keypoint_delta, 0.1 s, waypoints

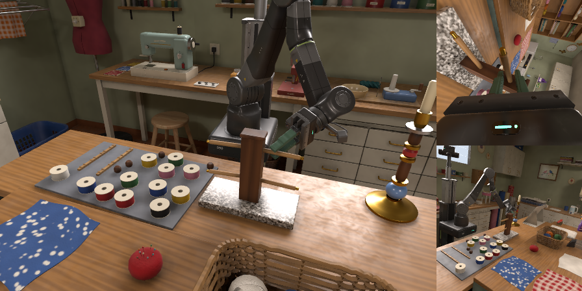R 149 379 666, -78 41 -47, -17 -87 -47, 24. Base. Camera 570, 0 48 88, 100 0 0

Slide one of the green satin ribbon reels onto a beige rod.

R510484532499499500500499500 B500500500
